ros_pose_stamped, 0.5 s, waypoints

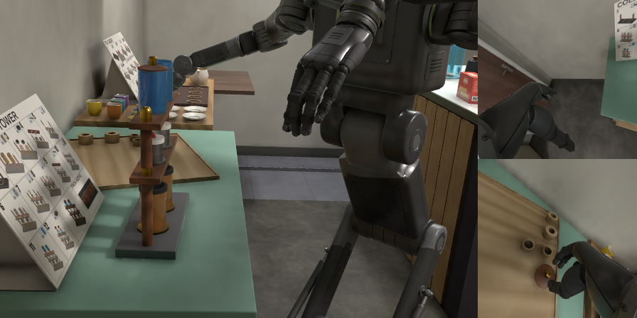R 62 -773 68, 0 0 -100, 72 -69 0, 32, tips 15 23 124, 24 70 125, 6 70 125, -10 40 66, -21 40 59. L 509 199 345, 0 0 -100, -100 0 0, 96, tips 15 12 123, 21 -106 124, 4 -106 125, -13 -107 122, -28 -104 102. Base. Camera 1139 632 528, -70 -65 -31, -69 72 4
right_pose: {position: {x: 0.0616, y: -0.7733, z: 0.0677}, orientation: {x: 0.919, y: 0.394, z: -0.001, w: 0.000}}
right_gripper: {position: 0.0319}
right_thumb: {thumb_x: 0.0147, thumb_y: 0.0232, thumb_z: 0.1242}
right_index: {index_x: 0.0237, index_y: 0.0700, index_z: 0.1249}
right_middle: {middle_x: 0.0059, middle_y: 0.0702, middle_z: 0.1253}
right_ring: {ring_x: -0.0099, ring_y: 0.0400, ring_z: 0.0656}
right_little: {little_x: -0.0212, little_y: 0.0395, little_z: 0.0594}
left_pose: {position: {x: 0.5093, y: 0.1990, z: 0.3453}, orientation: {x: -0.707, y: 0.707, z: -0.001, w: 0.001}}
left_gripper: {position: 0.0960}
left_thumb: {thumb_x: 0.0151, thumb_y: 0.0120, thumb_z: 0.1231}
left_index: {index_x: 0.0211, index_y: -0.1057, index_z: 0.1242}
left_middle: {middle_x: 0.0040, middle_y: -0.1062, middle_z: 0.1253}
left_ring: {ring_x: -0.0125, ring_y: -0.1069, ring_z: 0.1215}
left_little: {little_x: -0.0281, little_y: -0.1044, little_z: 0.1022}
base: {forward: 0.0000, left: 0.0000, turn_left: 0.000}

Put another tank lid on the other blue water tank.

right_pose: {position: {x: 0.0625, y: -0.7745, z: 0.0373}, orientation: {x: 0.919, y: 0.393, z: 0.000, w: 0.001}}
right_thumb: {thumb_x: 0.0148, thumb_y: 0.0225, thumb_z: 0.1242}
right_index: {index_x: 0.0237, index_y: 0.0701, index_z: 0.1248}
right_ring: {ring_x: -0.0100, ring_y: 0.0402, ring_z: 0.0657}
right_little: {little_x: -0.0208, little_y: 0.0395, little_z: 0.0594}
left_pose: {position: {x: 0.5094, y: 0.1988, z: 0.3452}, orientation: {x: -0.707, y: 0.707, z: 0.000, w: 0.000}}
base: {forward: -0.0001, left: 0.0000, turn_left: 0.000}
